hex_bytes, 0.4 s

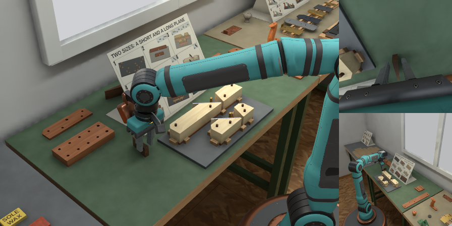R -83 834 962, -7 100 7, -71 0 -71, 33. Base. Camera 1730, 0 60 80, 100 1 0

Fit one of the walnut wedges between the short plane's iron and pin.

800800800800800800FFF800800800
